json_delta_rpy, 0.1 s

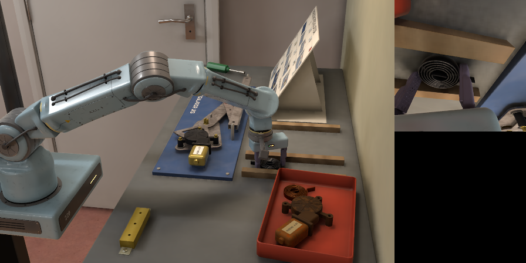R 679 196 2, 0 0 -100, -92 -40 0, 65. Base. Camera 768 -1007 727, -19 87 -46, 98 20 -4

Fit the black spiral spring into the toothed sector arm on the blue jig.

{"arm": {"position": {"x": 0.2, "y": 0.4, "z": -0.2}}}
